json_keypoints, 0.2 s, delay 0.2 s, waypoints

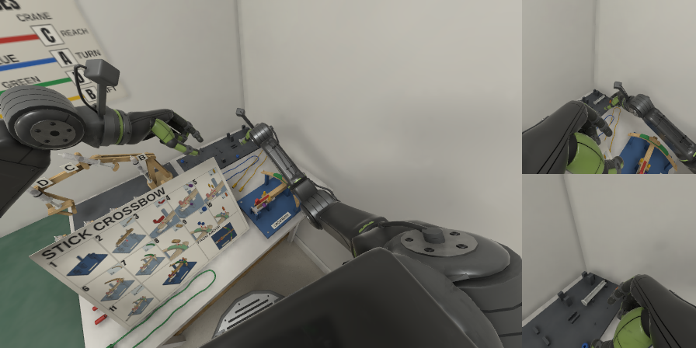R 701 -236 141, 54 36 -76, 57 -82 1, 36, tips 15 12 124, 15 82 126, 7 43 74, -10 40 66, -21 39 59. L 450 -24 365, -23 -63 -75, -94 34 1, 19, tips 15 -23 124, 15 -71 126, 6 -43 74, -10 -40 66, -21 -39 60. Base. Head -24 49. Camera 94 -31 626, 60 -27 -75, -41 -91 0
{"right": {"points": [635.6, -279.5, 232.3, 684.8, -213.3, 140.7, 716.5, -259.6, 141.4], "thumb": [15.1, 11.6, 124.3], "index": [15.1, 82.3, 125.8], "middle": [6.5, 43.1, 74.1], "ring": [-9.6, 40.4, 65.6], "little": [-21.0, 38.8, 59.2]}, "left": {"points": [477.1, 50.9, 454.1, 431.2, -17.5, 364.7, 468.0, -30.7, 364.5], "thumb": [14.9, -23.1, 124.4], "index": [15.1, -70.9, 125.6], "middle": [6.2, -43.5, 74.4], "ring": [-9.8, -39.9, 65.7], "little": [-21.1, -39.3, 59.9]}, "base": [0.0, 0.0, 0.000], "head": [-0.421, 0.850]}

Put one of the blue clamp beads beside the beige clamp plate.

{"right": {"points": [640.3, -265.7, 174.6, 693.0, -205.7, 82.8, 716.1, -239.1, 83.1], "thumb": [15.1, 20.5, 124.3], "index": [15.1, 72.0, 125.8], "middle": [6.5, 43.6, 73.5], "ring": [-9.7, 39.7, 65.1], "little": [-20.8, 38.9, 58.8]}, "left": {"points": [478.6, 50.3, 452.9, 432.6, -18.7, 364.0, 469.3, -31.8, 363.7], "thumb": [15.6, -22.8, 124.3], "index": [14.9, -70.9, 125.5], "middle": [6.1, -43.5, 74.6], "little": [-21.7, -39.1, 59.2]}, "base": [-0.7, 0.5, 0.000]}
